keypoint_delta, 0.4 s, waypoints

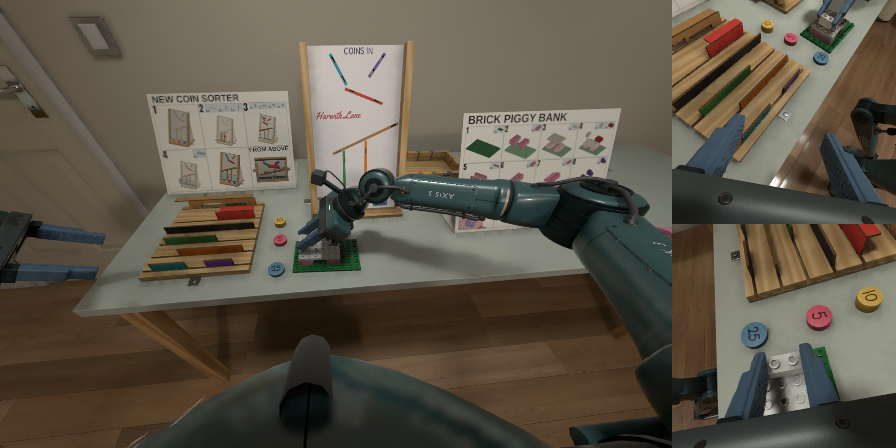R -75 376 353, -74 68 -3, -4 0 100, 30. L -410 293 239, 65 65 39, 50 1 -86, 73. Base. Head -5 43. Camera 440, 0 68 73, 100 0 0

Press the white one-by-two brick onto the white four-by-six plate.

R497506498500500530501499470 L500500500 B500500500
